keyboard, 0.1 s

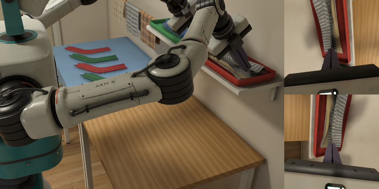R 322 419 910, 56 77 30, 71 -63 30, 2. L 238 420 1111, 61 77 20, -71 64 -30, 2. Base. Camera 1554, 0 50 87, 100 0 0

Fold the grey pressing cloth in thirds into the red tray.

R> a2 f2 s1 x2 L> a2 f2 x2
